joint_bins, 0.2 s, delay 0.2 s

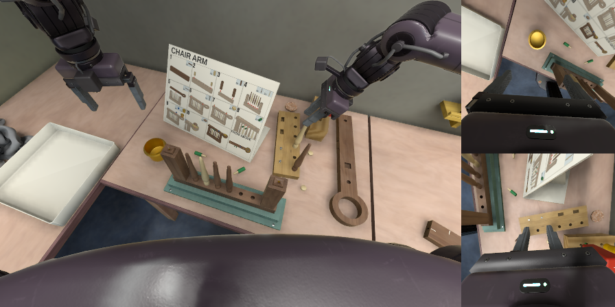R joints 112 63 -115 102 -64 20 61, 508 -253 242, 11 35 -93, 95 -32 -1, 35. L joints 138 42 -133 101 -77 31 140, 488 263 334, 0 0 -100, 0 -100 0, 110. Torso joints 809. Base. Camera 124 -3 684, 51 -2 -86, -4 -100 0

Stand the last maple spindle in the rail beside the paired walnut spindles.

121 127 126 118 134 129 124 81 128 128 128 128 128 128 128 255 128 128 128 128
